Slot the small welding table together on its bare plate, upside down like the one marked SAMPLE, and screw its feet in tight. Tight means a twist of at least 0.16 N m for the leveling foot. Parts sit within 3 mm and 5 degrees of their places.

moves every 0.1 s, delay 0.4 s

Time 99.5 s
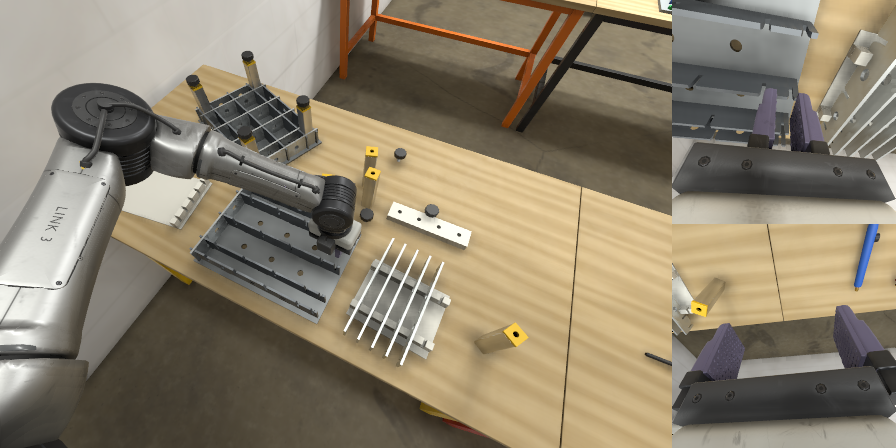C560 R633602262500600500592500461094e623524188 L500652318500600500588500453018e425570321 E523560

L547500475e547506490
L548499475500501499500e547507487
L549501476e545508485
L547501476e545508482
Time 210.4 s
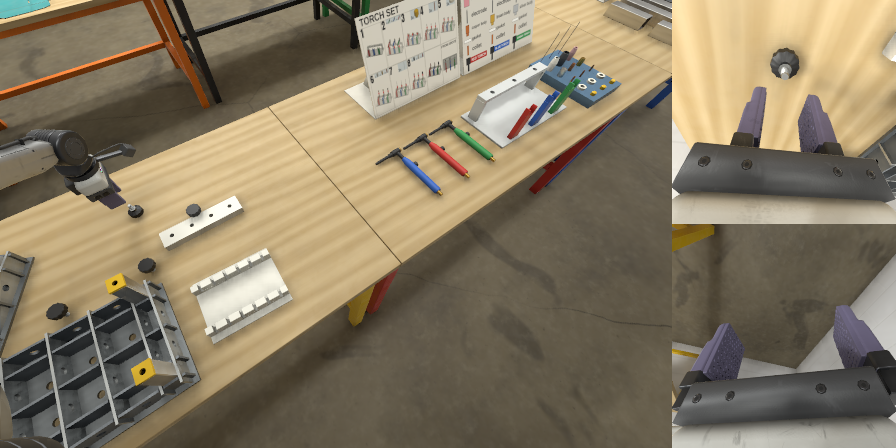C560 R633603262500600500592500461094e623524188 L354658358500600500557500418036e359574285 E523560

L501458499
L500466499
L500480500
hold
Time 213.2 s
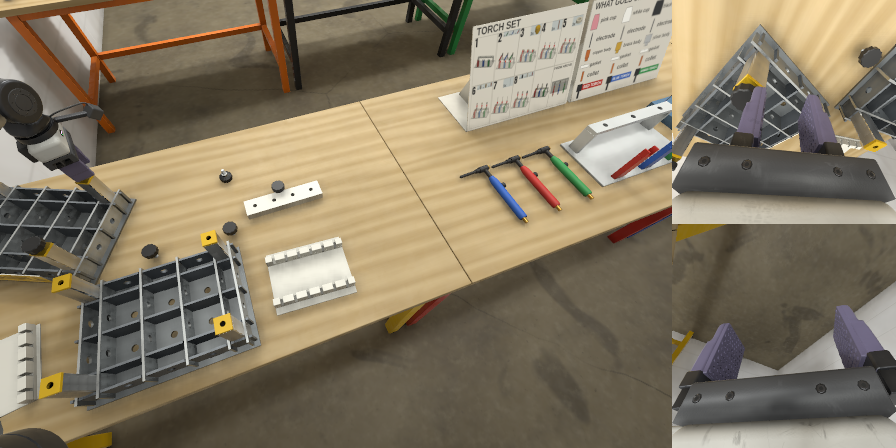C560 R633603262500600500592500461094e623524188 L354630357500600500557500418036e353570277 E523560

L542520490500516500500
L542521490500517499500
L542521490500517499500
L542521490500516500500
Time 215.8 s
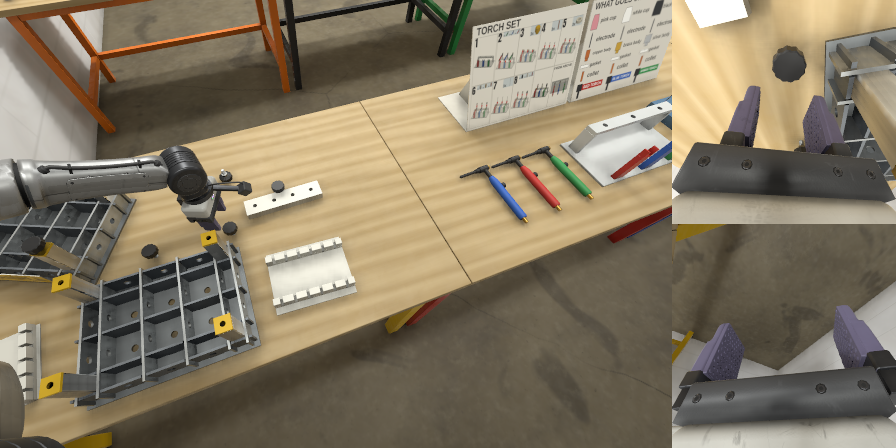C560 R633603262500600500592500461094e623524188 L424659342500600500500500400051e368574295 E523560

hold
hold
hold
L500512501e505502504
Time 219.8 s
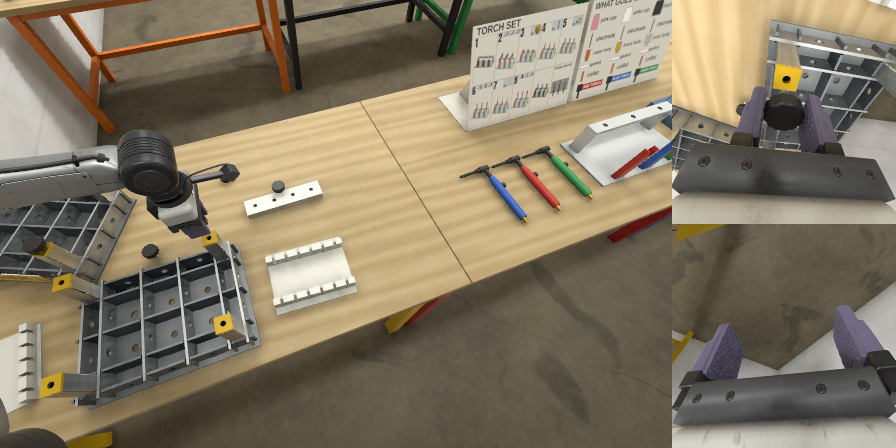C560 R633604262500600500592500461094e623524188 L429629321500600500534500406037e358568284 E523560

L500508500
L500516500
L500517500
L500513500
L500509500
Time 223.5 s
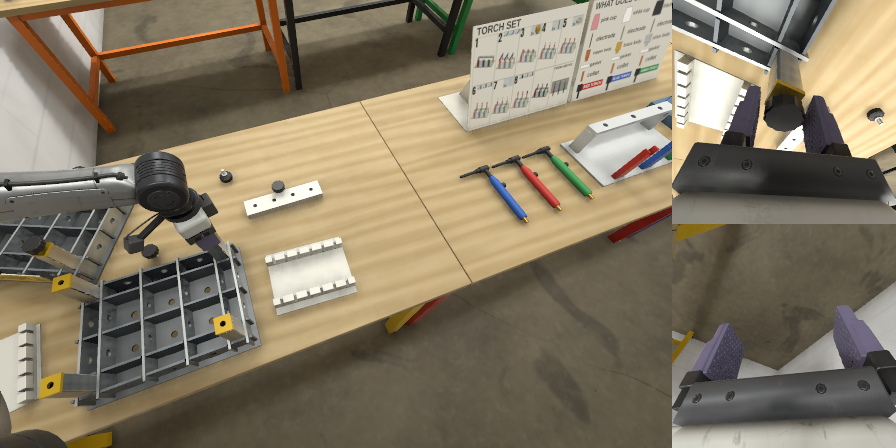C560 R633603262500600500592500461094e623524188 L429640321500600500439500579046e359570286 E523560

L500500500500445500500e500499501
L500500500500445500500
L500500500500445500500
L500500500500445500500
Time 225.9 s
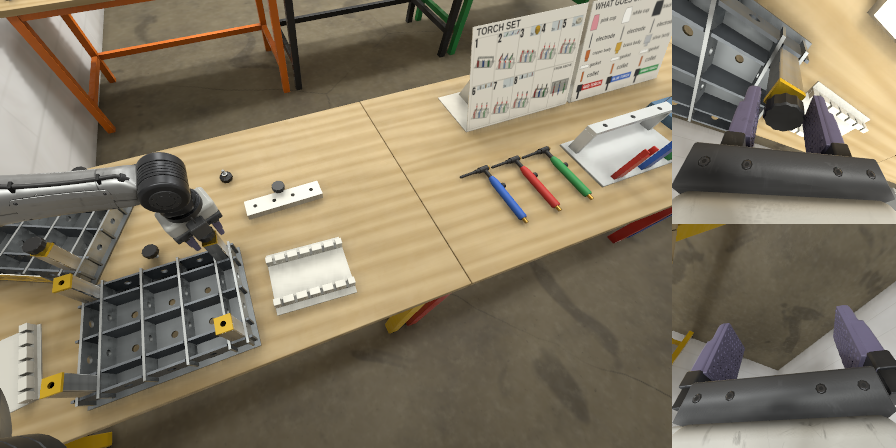C560 R633604262500600500592500461094e623524188 L429640321500600500567500574046e359572286 E523560

L500500500500488500500
hold
L500500500500501500460
L500500500500501500460
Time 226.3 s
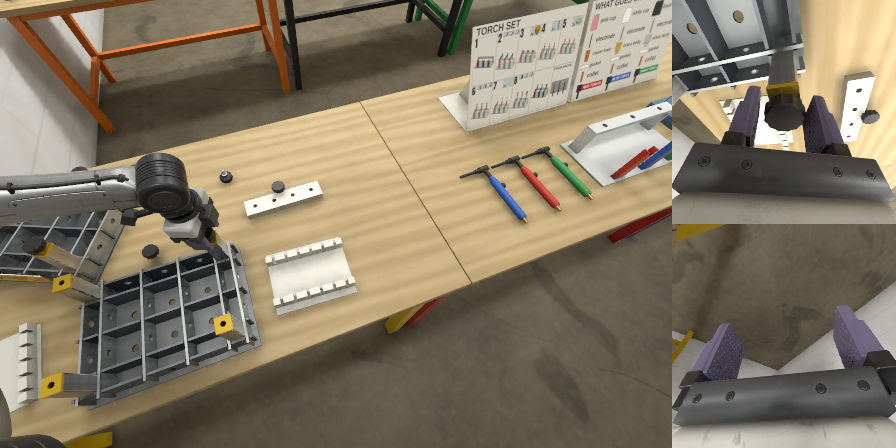C560 R633604262500600500592500461094e623524188 L429640321500600500497500600046e359572285 E523560

L500500500500500500460
hold
hold
L500500500500500500461
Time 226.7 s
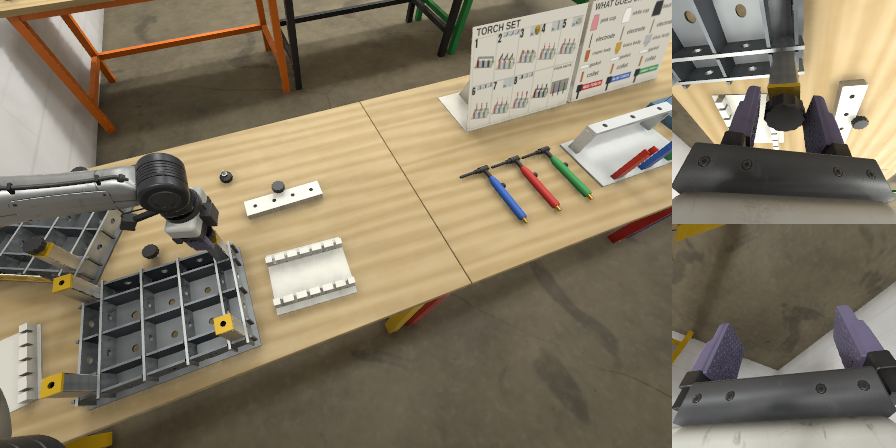C560 R633604262500600500592500461094e623524188 L429640321500600500493500600046e359572285 E523560

hold
hold
hold
hold
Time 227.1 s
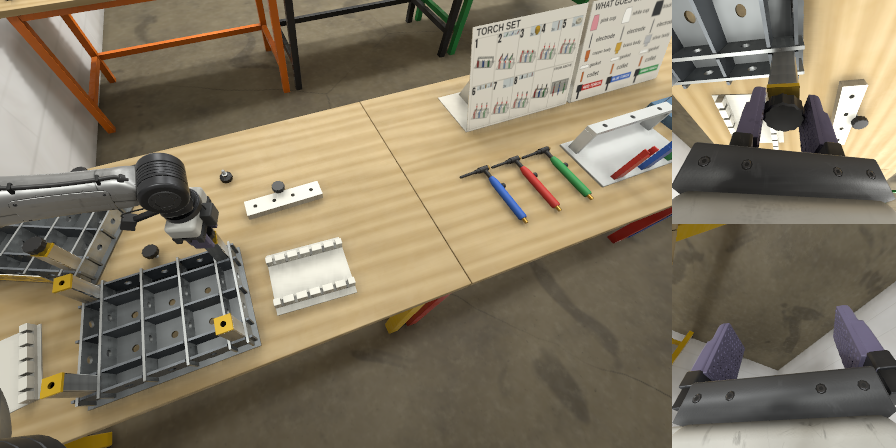C560 R633604262500600500592500461094e623524188 L429640321500600500493500600037e359572285 E523560

hold
L500500500500523500500e500497501
L500500500500546500500
L500500500500554500500
L500500500500555500500
L500500500500555500500
L500500500500555500500e500498501
L500500500500556500500
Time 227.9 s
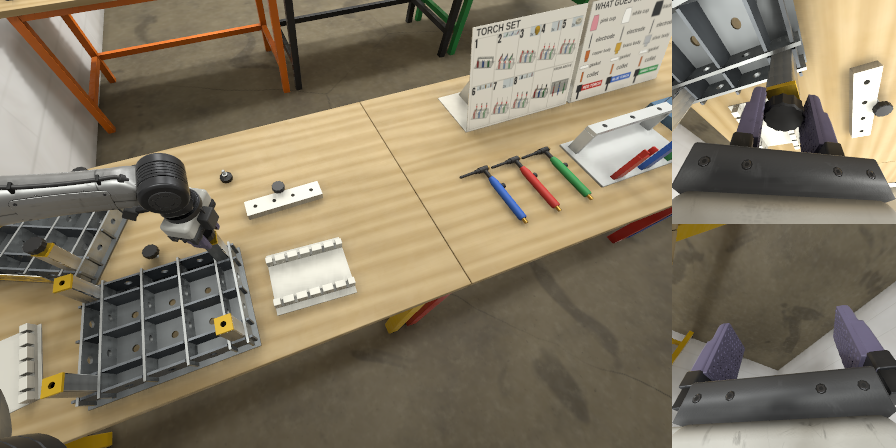C560 R633604262500600500592500461094e623524188 L429641321500600500526500597036e359572285 E523560

L500500500500556500500
L500500500500555500500
L500500500500555500500
Re499500500 L500500500500555500500e500497501
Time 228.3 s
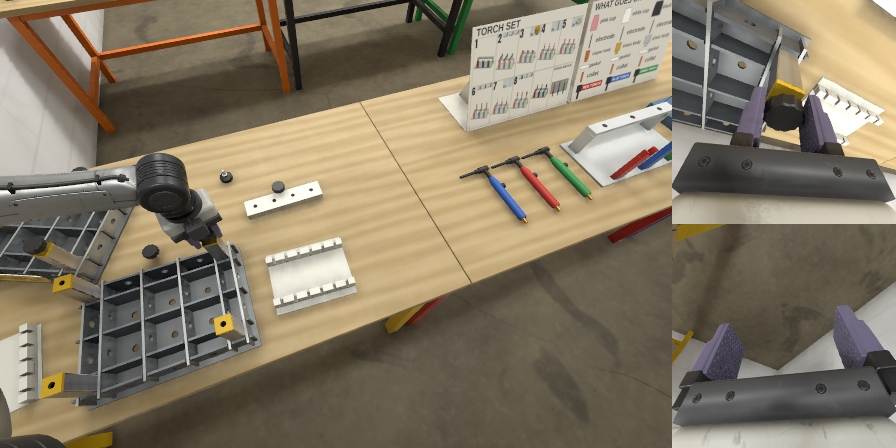C560 R633604262500600500592500461094e623524188 L429641321500600500588500547036e359572285 E523560

L500500500500555500500
L501500500500555500500
L501500500500555500500
L500500500500556500500
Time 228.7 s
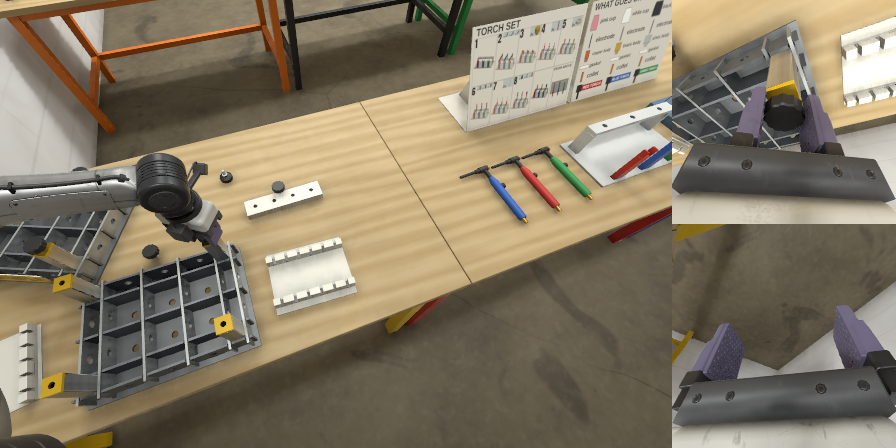C560 R633604262500600500592500461094e623524188 L429641321500600500594500467036e359572285 E523560

L500500499500555499500e499498500
L500500499500555500500
L501500500500555500500
L501500500500555500500
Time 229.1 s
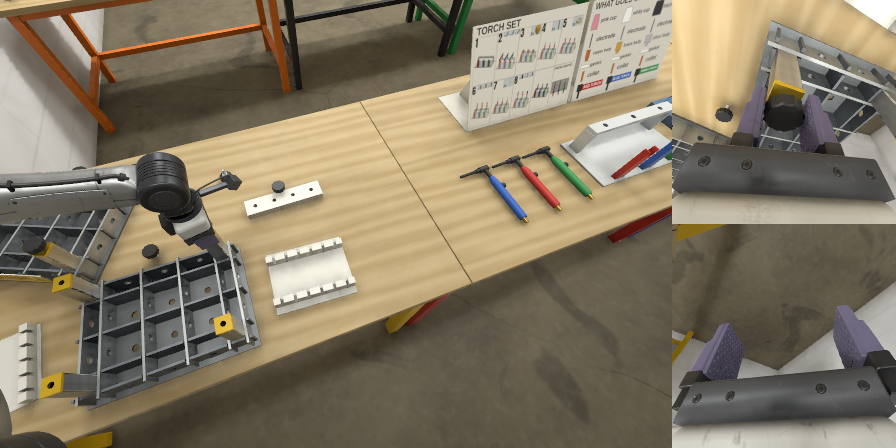C560 R633604262500600500592500461094e623524188 L429640321500600500541500409036e359571286 E523560

L500500499500555500500
Re500501500 L500500499500555500500e500497500
L500500500499555500500
L500500500499556500500
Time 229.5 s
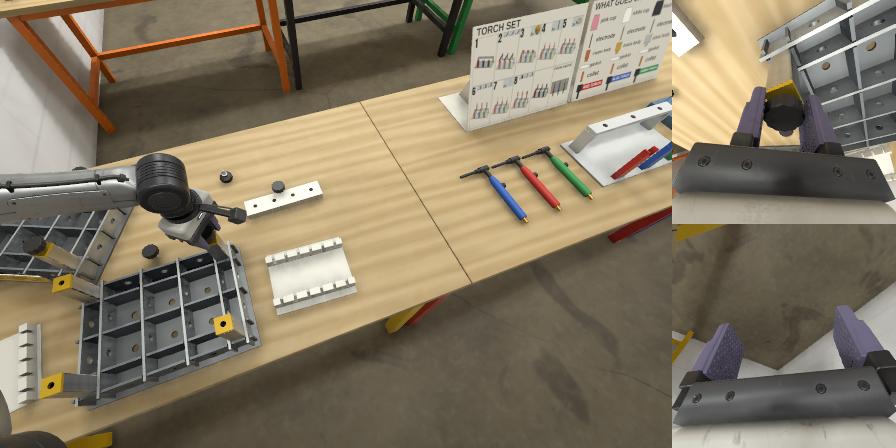C560 R633604262500600500592500461094e623524188 L429640321500600500461500408036e359570286 E523560

L500500499500555500500
L500500499500555500500
L500500500500555500500e501498502
L500500500500556500500
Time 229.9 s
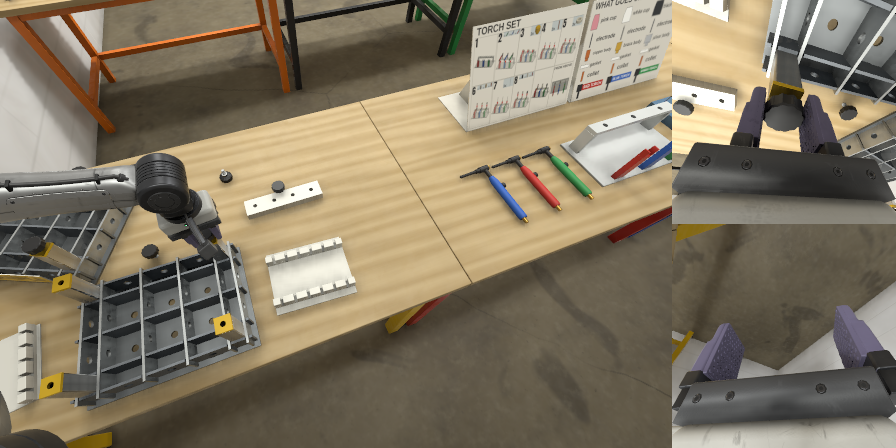C560 R633603262500600500592500461094e623524188 L429640321500600500406500466036e359570286 E523560

L500500500500552500514
L500500500500532500510
L500500500500512500500
hold
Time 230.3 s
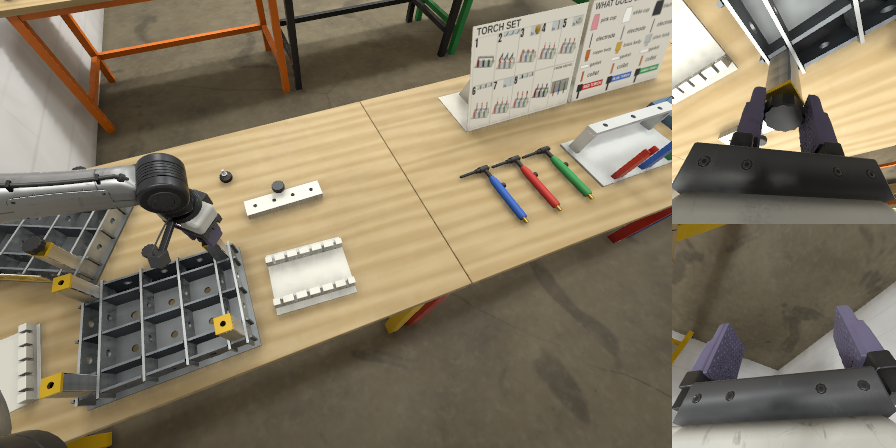C560 R633604262500600500592500461094e623524188 L429641321500600500411500546036e359570286 E523560

hold
hold
L500500500500496500500
L500500500500477500500
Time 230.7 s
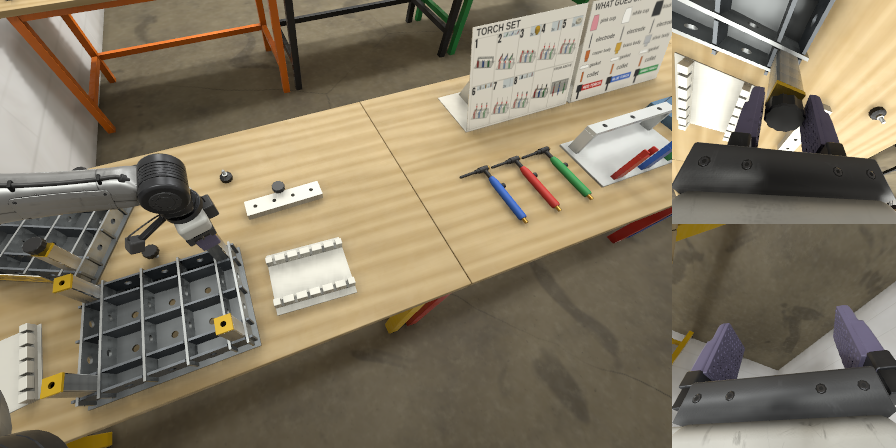C560 R633604262500600500592500461094e623524188 L429641321500600500444500583043e359570286 E523560

L500500500500456500500
Re499500500 L500500500500446500500e500498500
L500500500500445500500
L500499500500445500500
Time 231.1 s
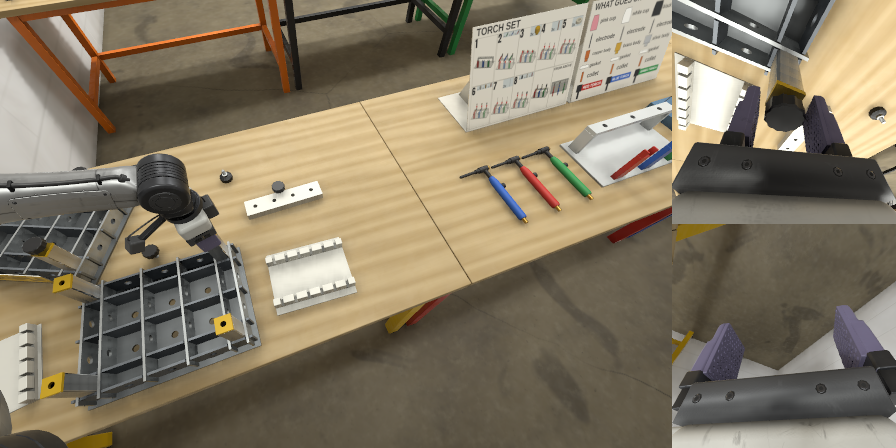C560 R633604262500600500592500461094e623524188 L429641321500600500443500582046e359570286 E523560

L500500500500445500500
L500500500500445500500
L500500500500445500500e500500501
L500500500500445500500
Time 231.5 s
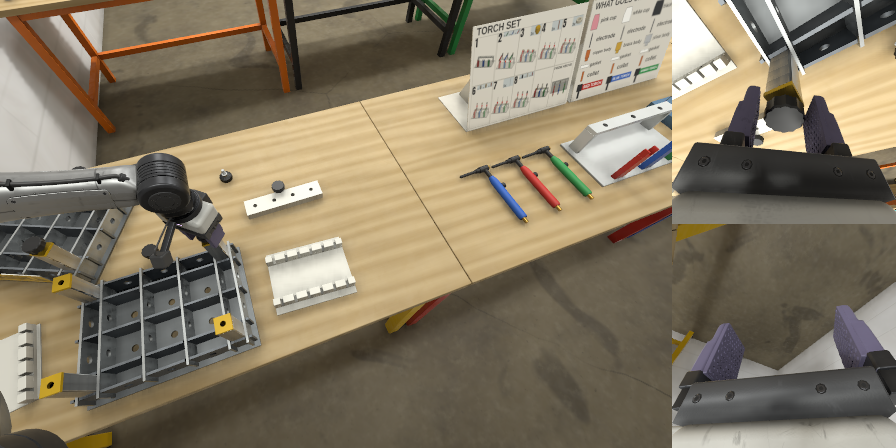C560 R633603262500600500592500461094e622524188 L429640321500600500403500523046e359569286 E523560

L500500500500445500500
L500500500500445500500
L500500500500445500500e500499501
L500500500500445500500
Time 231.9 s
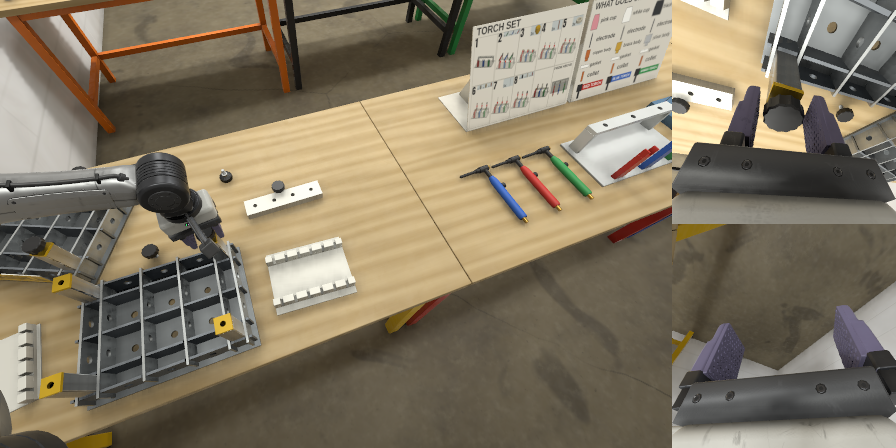C560 R633603262500600500592500461094e622524188 L429640321500600500417500444046e359570286 E523560

L500500500500445500500
L500501500500445500500
L500500500500445500500
L500500500500445500500e500498501
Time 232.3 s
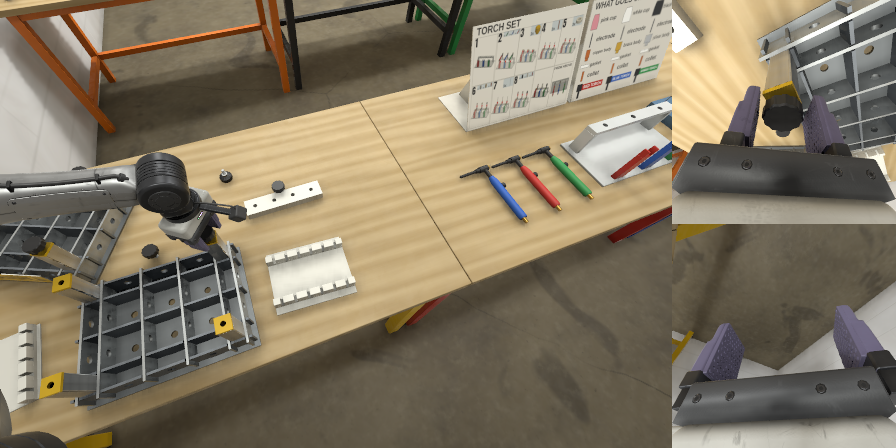C560 R633604262500600500592500461094e622524188 L429640321500600500484500401046e359571286 E523560

Re501503498 L500500500500445500500
L500500500500445500500
L500500500500445500500e499499501
L500499500500445500500
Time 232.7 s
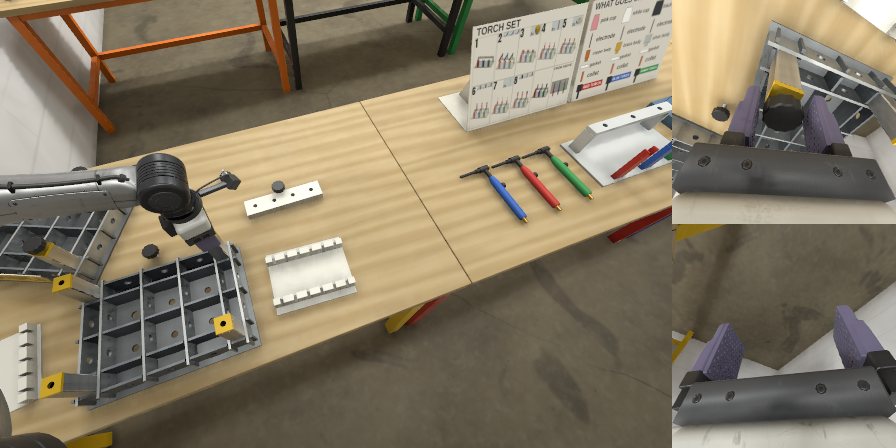C560 R633604262500600500592500461094e622524188 L429641321500600500561500421046e359571286 E523560

L500499501500445500500
L500500500500444500500
L500501499500444500500
L500500500500445500500
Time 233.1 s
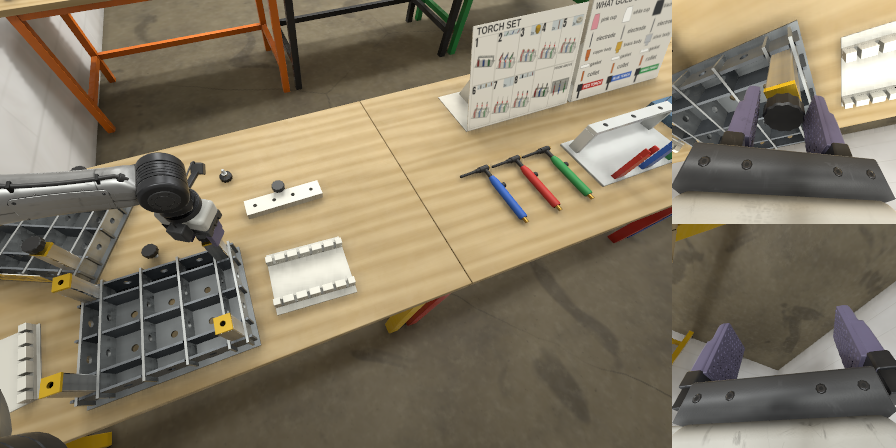C560 R633603262500600500592500461094e623524188 L429640321500600500600500491046e359571286 E523560

L500500500500445500500e500499501
L500500500500445500500
L500500500501449500500
L500500500500468500500
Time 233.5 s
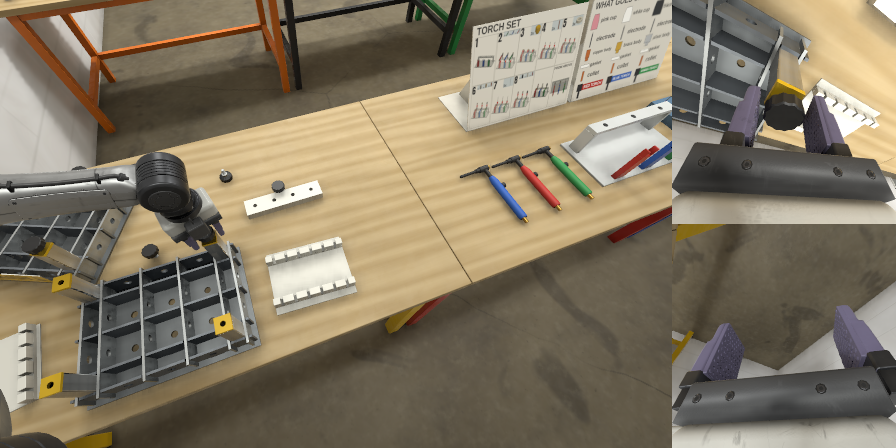C560 R633603262500600500592500461094e623524188 L429640321500600500574500567046e359571286 E523560

L500500500500488500500
hold
L500500500500501500460
L500500500500501500460
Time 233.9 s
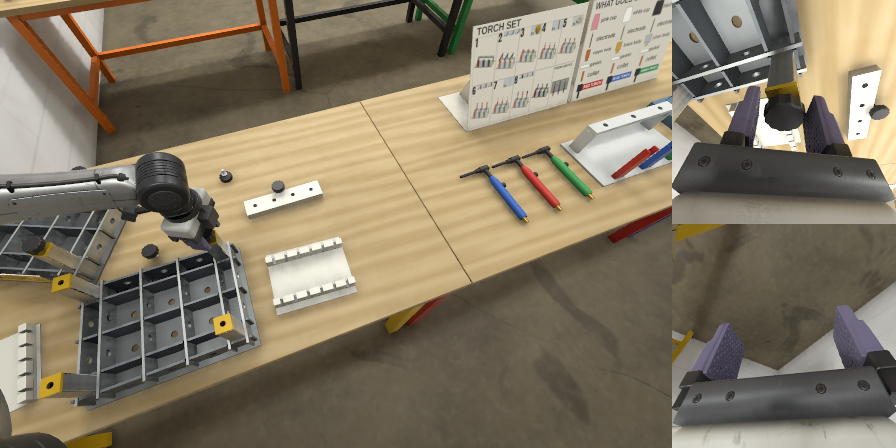C560 R633603262500600500592500461094e623524188 L429640321500600500503500600046e359571285 E523560

L500500500500500500460
hold
L500500500500500500460
hold
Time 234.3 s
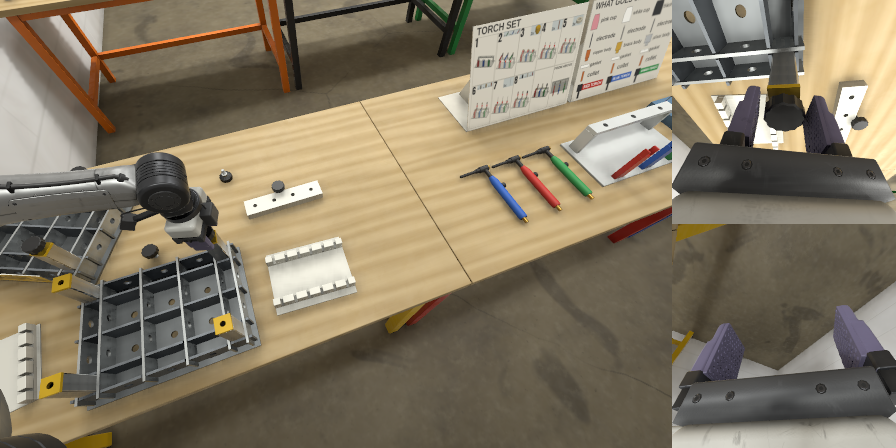C560 R633603262500600500592500461094e623524188 L429640321500600500493500600046e359571285 E523560

hold
hold
hold
hold
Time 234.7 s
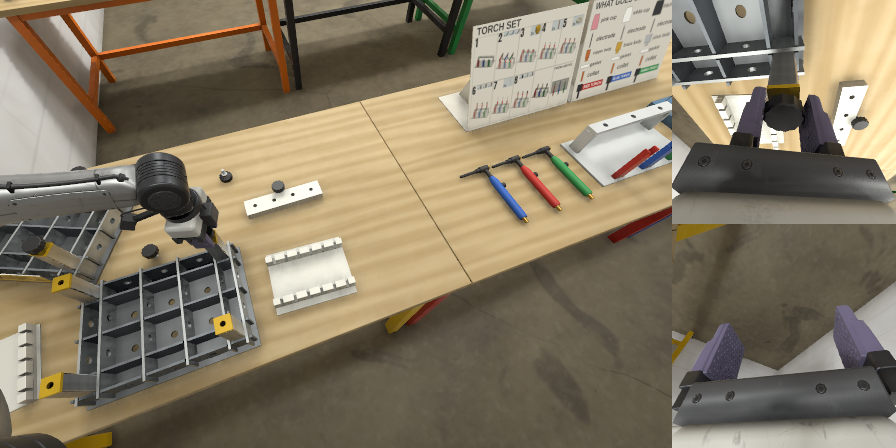C560 R633603262500600500592500461094e623524188 L429640321500600500493500600036e359571285 E523560

hold
L500500500500523500500
L500500500500546500500
L500500500500554500500e500497501
L500500500500555500500
L500500500500555500500
L500500499500555500500
L500500499500555500500
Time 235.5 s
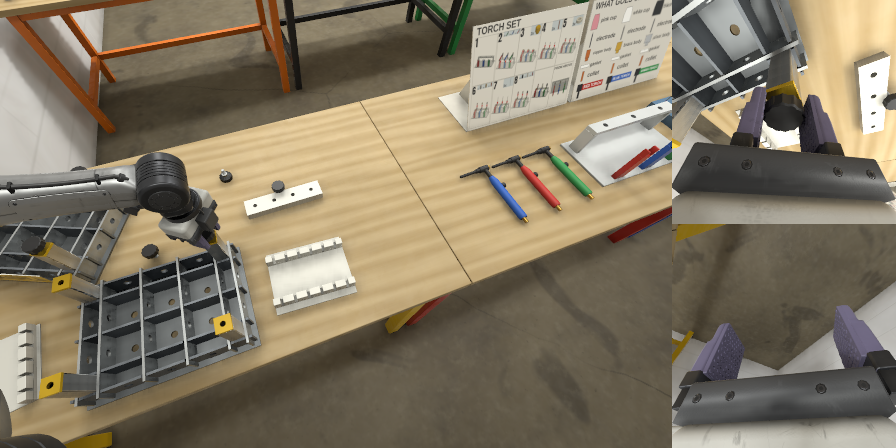C560 R633603262500600500592500461094e623524188 L429640321500600500535500594036e359572285 E523560

L500500500500555500500e500498501
L500500500500555500500
L500500500500556500500
L500500500500556500500
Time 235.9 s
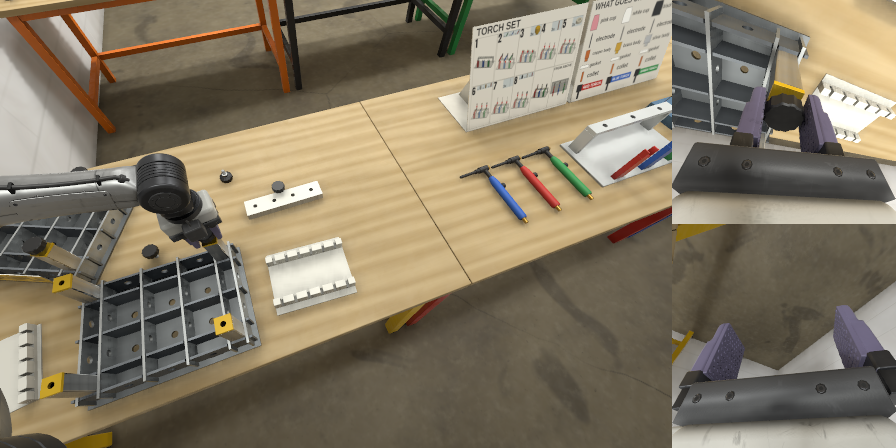C560 R633604262500600500592500461094e623524188 L429641321500600500593500538036e359571285 E523560

L501500500500555500500
Re499500500 L501500500500555500500e501497501
L500500500500555500500
L500500500500555500500
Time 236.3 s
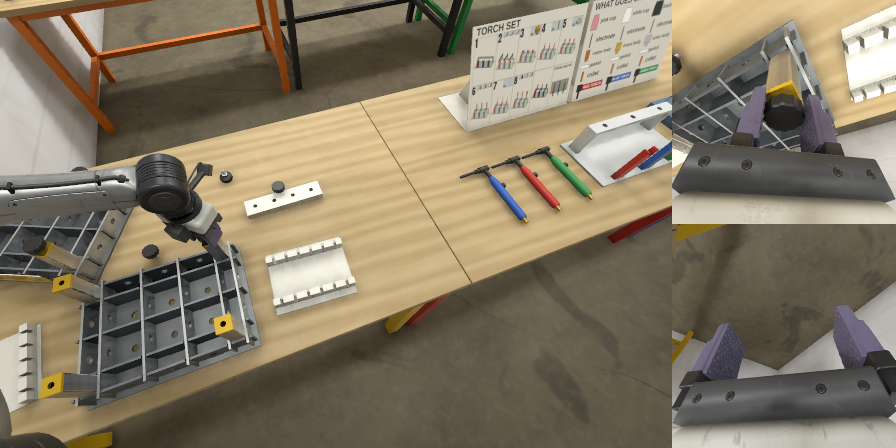C560 R633604262500600500592500461094e623524188 L429641321500600500591500458036e359571285 E523560

L500500499500555500500
L500500499500556500500
L500500500500555500500e501498502
L500500500500555500500
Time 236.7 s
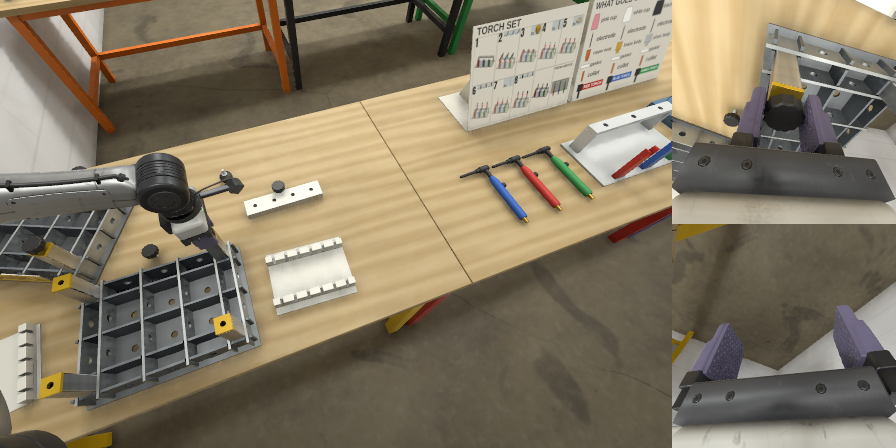C560 R633603262500600500592500461094e623524188 L429640321500600500531500405036e359570286 E523560

L500500500500555500500
L500500499500556500500
L500500499500555500500
L500500500500555500500e501497502
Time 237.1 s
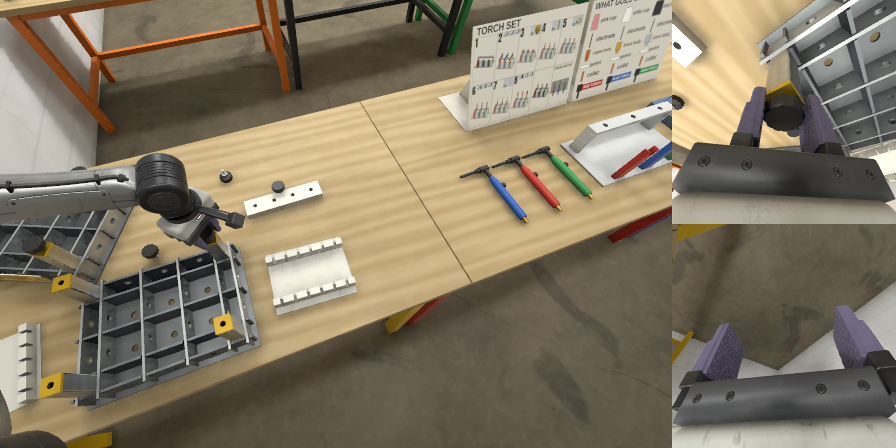C560 R633604262500600500592500461094e623524188 L429641321500600500452500413036e359570286 E523560

Re501502499 L500500500500556500500
L500500500500555500500
L500500499500555500500
Re500500500 L500500499500555500500e501497501
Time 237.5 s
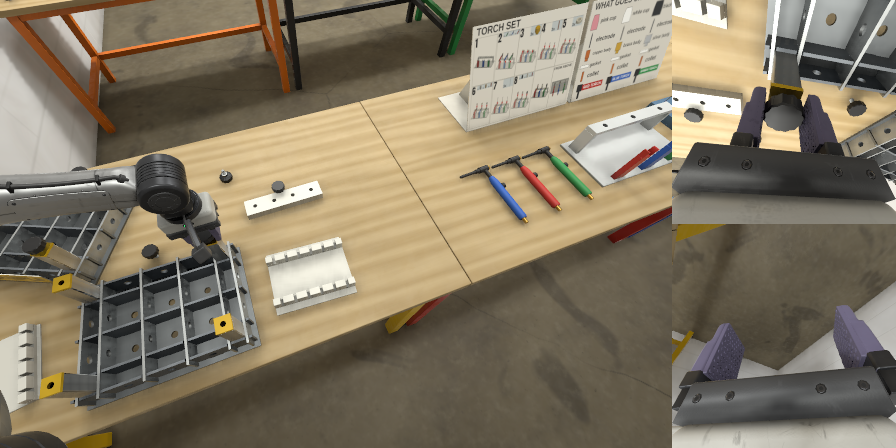C560 R633604262500600500592500461094e623524188 L429641321500600500403500476036e359571285 E523560

L500500500500552500514
L500500500500532500510
L500500500500512500500
hold
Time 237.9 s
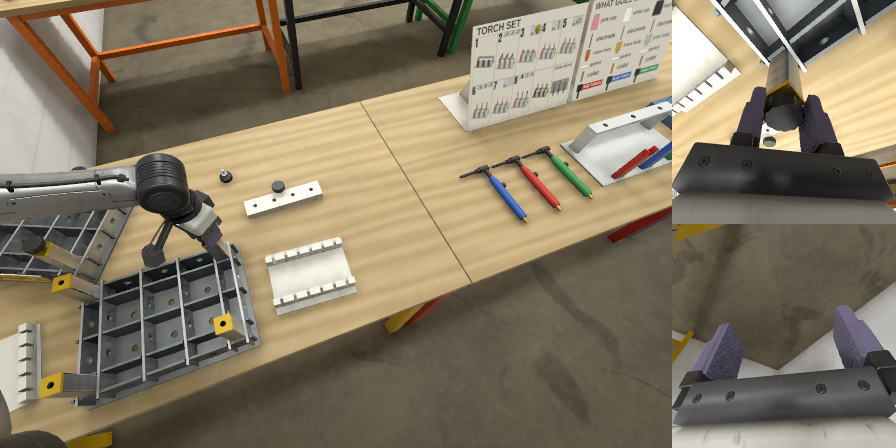C560 R633604262500600500592500461094e623524188 L429641321500600500417500555036e359570286 E523560

hold
hold
L500500500500496500500
L500500500500477500500
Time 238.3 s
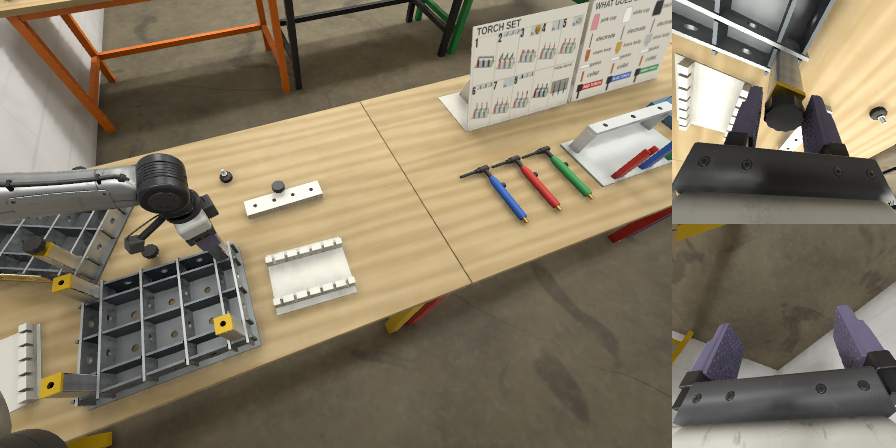C560 R633603262500600500592500461094e623524188 L429641321500600500444500583046e359569286 E523560

L500500500500457500500
L500500500500448500500
L500500500500446500500e501499502
L500500500500446500500
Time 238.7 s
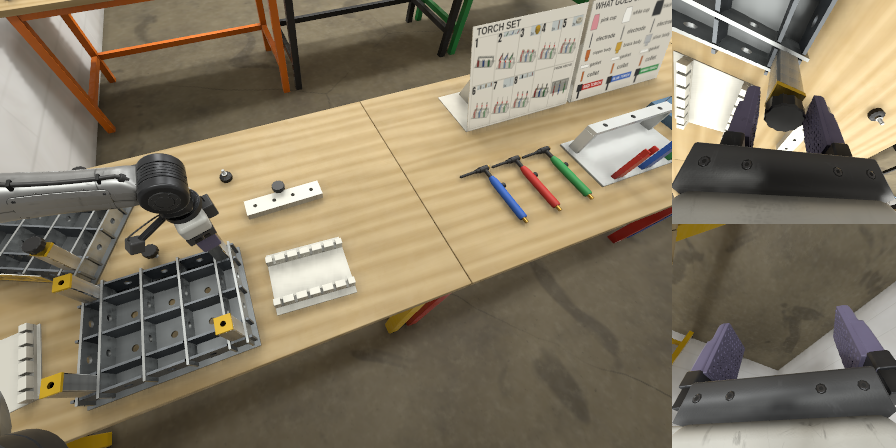C560 R633603262500600500592500461094e623524188 L429641321500600500439500579046e359569286 E523560

L500500500500446500500
L500500500500446500500
L500500500500446500500
L500500500500446500500e500499501
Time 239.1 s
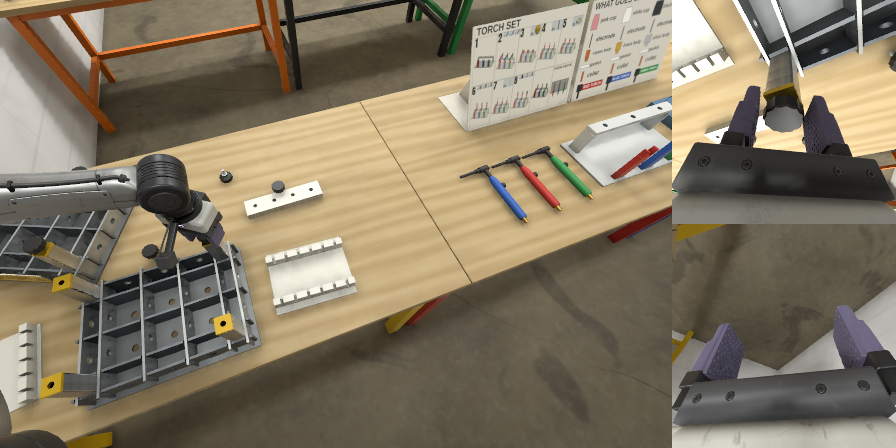C560 R633604262500600500592500461094e623525188 L429641321500600500401500515046e359570286 E523560

L500500500500446500500
L501499500500446500500
L500500500500446500500
L500500500500446499500
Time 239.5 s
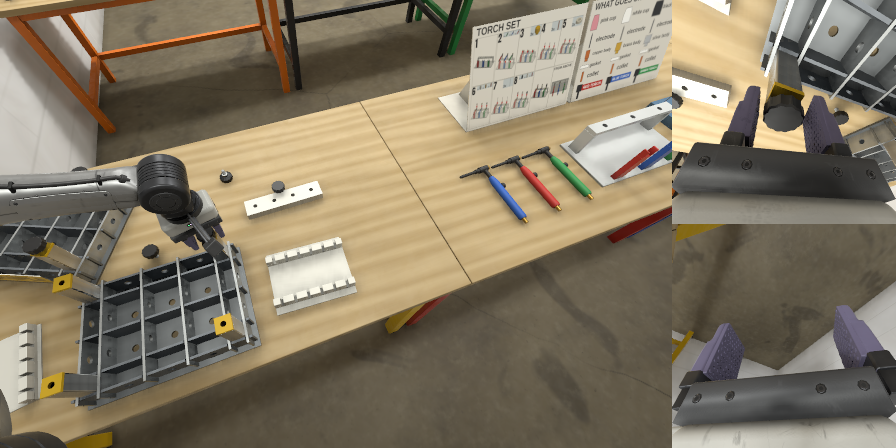C560 R633604262500600500592500461094e623524188 L429641321500600500421500439046e359571286 E523560

L500501500500446500500e499499501
L500500500500446500500
L501499500500446500500
L500500499500446500500
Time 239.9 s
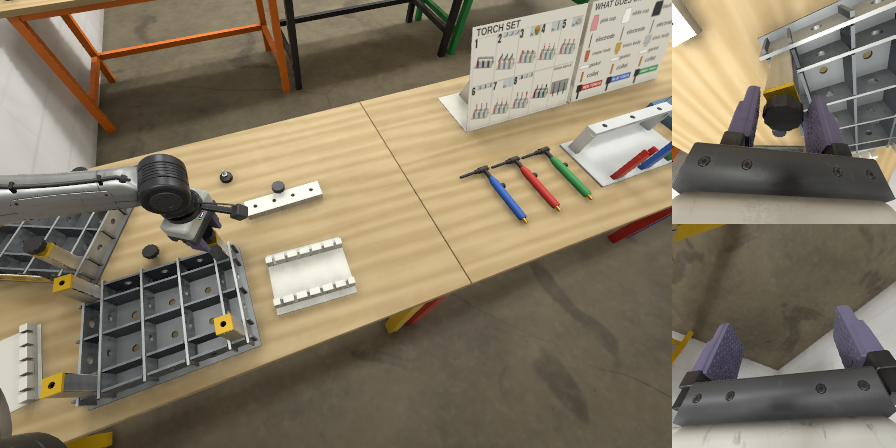C560 R633604262500600500592500461094e623525188 L429641321500600500489500401046e359571286 E523560

L500500500500446500500e500499501
L500500500500446500500
L500500501500446500500
L500500500500446500500
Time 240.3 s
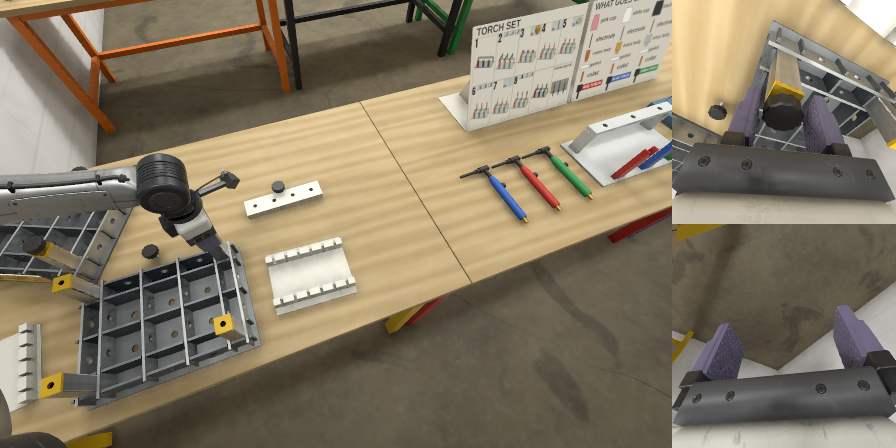C560 R633604262500600500592500461094e623524188 L429641321500600500564500423046e359571286 E523560

L500500500500446500500
L500500500500446500500e499499500
L500500500500446500500
L500500500500446500500
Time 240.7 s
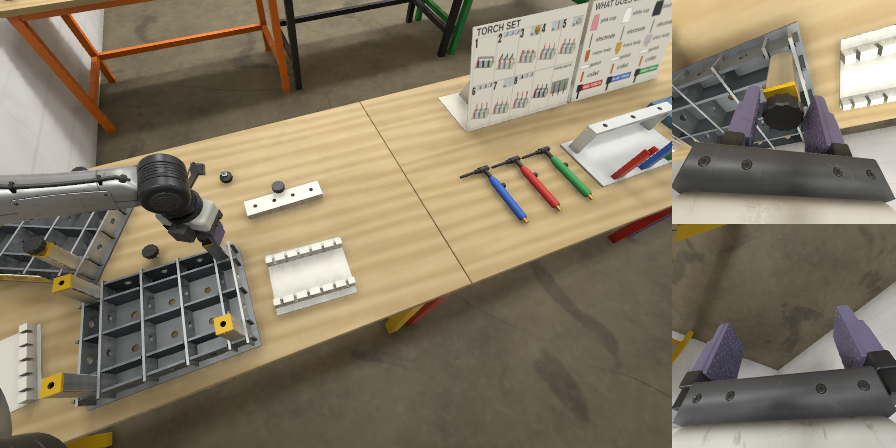C560 R633604262500600500592500461094e623524188 L429641321500600500599500483046e359571286 E523560

L500501500500450500500
L500500500500469500500
L500500500500489500500
hold
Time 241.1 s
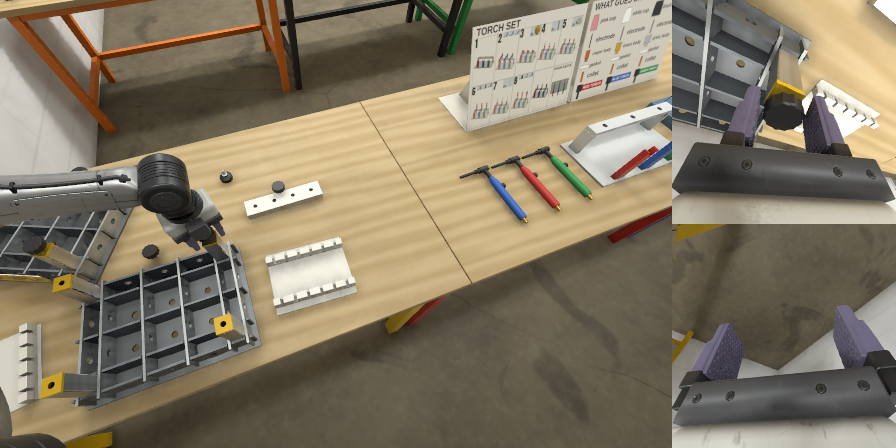C560 R633604262500600500592500461094e623524188 L429641321500600500574500567046e359571286 E523560

L500500500501500500460
L500500500500500500460
L500500500500500500460
hold
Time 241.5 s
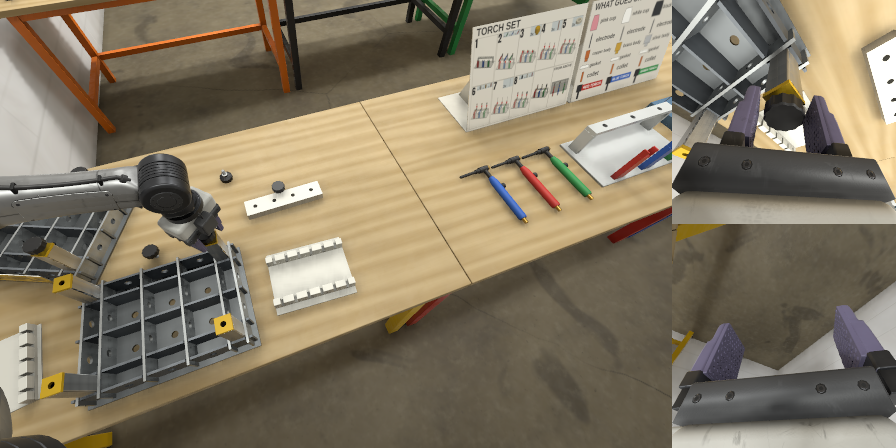C560 R633604262500600500592500461094e623524188 L429641321500600500543500590046e359572286 E523560

L500500500500500500460
hold
hold
hold
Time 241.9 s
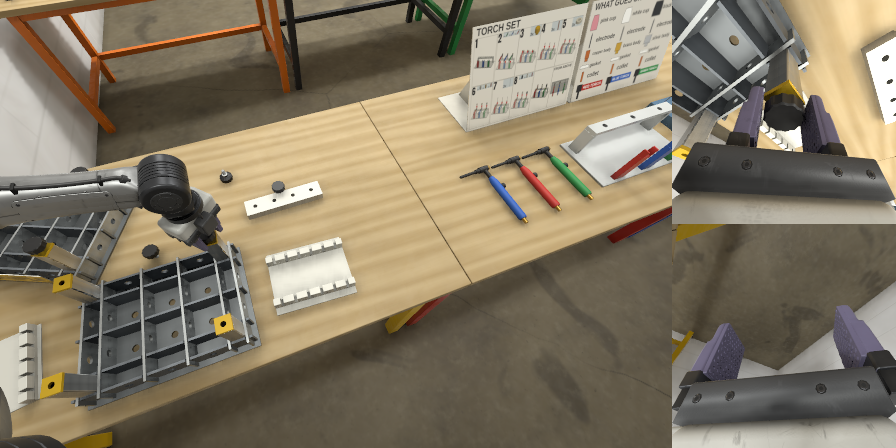C560 R633604262500600500592500461094e623524188 L429641321500600500543500590037e359572286 E523560

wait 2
L500500499500522500500e499497501
L500500500500544500500
L500500500500553500500
L500500500500553500500
L500500500500553500500
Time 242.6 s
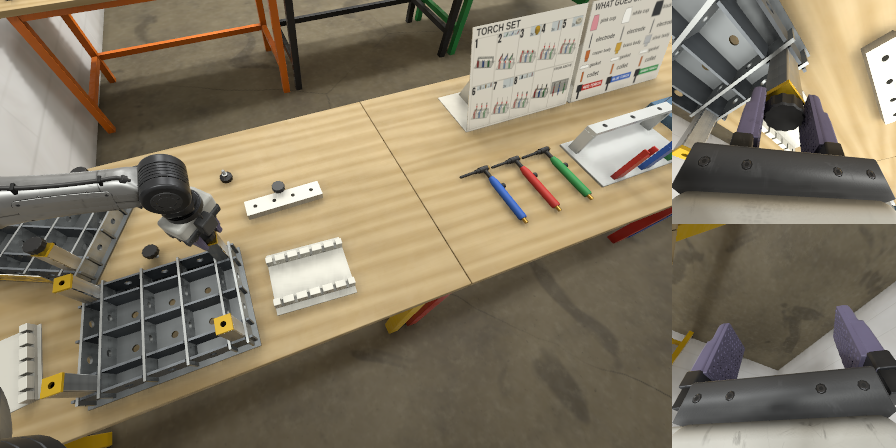C560 R633604262500600500592500461094e623524188 L429641321500600500546500589036e359572286 E523560

L500500500500553500500e500497501
L500500500500554500500
L500500500500554500500
L500500500500553500500
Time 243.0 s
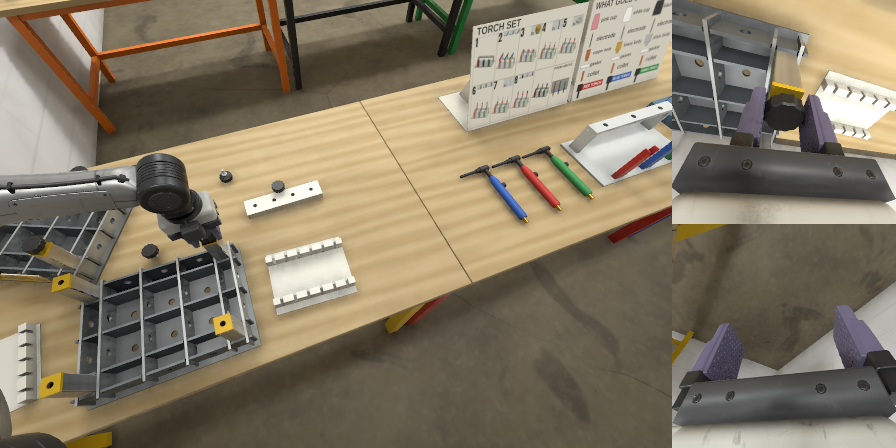C560 R633603262500600500592500461094e623524188 L429641321500600500595500531036e359571286 E523560

L500500500500553500500
L501500500500553500500
L501500500500553500500e501497502
L501500500500553500500
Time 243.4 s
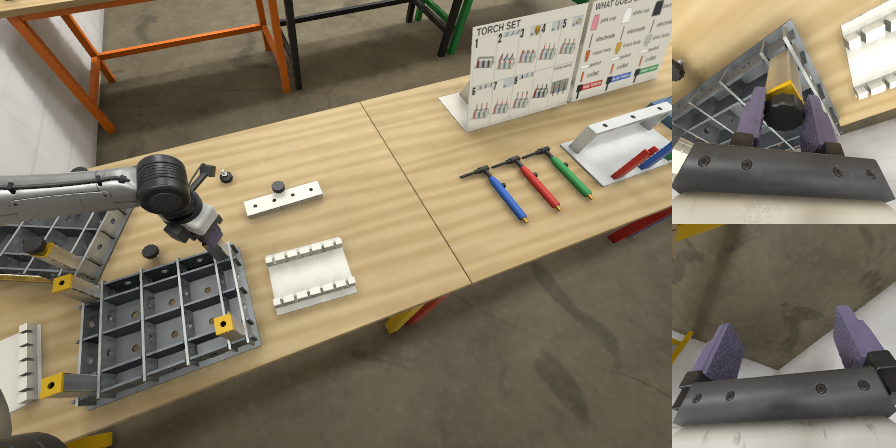C560 R633604262500600500592500461094e623524188 L429641321500600500588500453036e359571286 E523560

L501500500500553500500
L500500500500553500500
L500500499500553500500
L500500499500553500500
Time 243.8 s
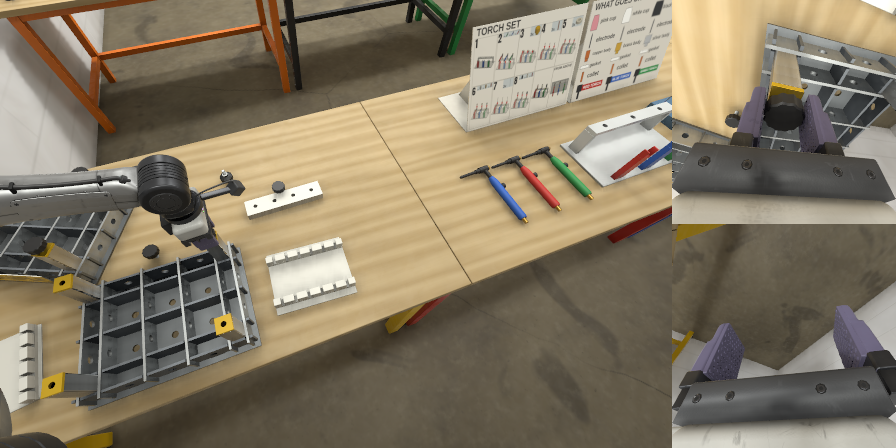C560 R633604262500600500592500461094e623525188 L429642321500600500529500404036e359571286 E523560

Re499500500 L500500500500553500500e501497501
L500500500500553500500
L500500500500553500500
L500500500500553500500
